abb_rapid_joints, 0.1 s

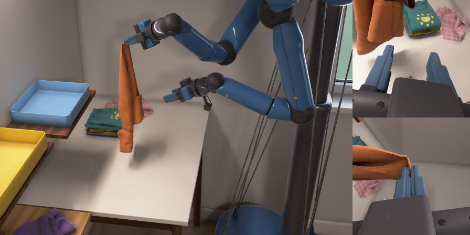R joints -49 39 91 -59 -97 -43, 600 98 527, 80 -37 -47, 43 -19 88, 2. L joints -12 -26 132 15 -48 -17, 440 95 307, 78 -37 -50, -42 -91 0, 50. Torso joints 826. Base. Camera 163 1789 1232, 13 -85 -51, -99 -15 0
T_ROB_R: MoveAbsJ [-49.3,39.4,91.3,-58.8,-97.3,-43.0], vmax, fine, tool0;
T_ROB_R: g_MoveTo 1.9;
T_ROB_L: MoveAbsJ [-12.1,-26.2,132.0,15.2,-47.5,-16.8], vmax, fine, tool0;
T_ROB_L: g_MoveTo 49.9;
Set_torso [826.2];
Set_base [0.0,0.0,0.0];

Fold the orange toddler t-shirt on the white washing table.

T_ROB_R: MoveAbsJ [-49.3,39.4,91.3,-58.8,-97.3,-42.9], vmax, fine, tool0;
T_ROB_R: g_MoveTo 0.6;
T_ROB_L: MoveAbsJ [-11.9,-26.0,131.8,15.4,-47.6,-17.0], vmax, fine, tool0;
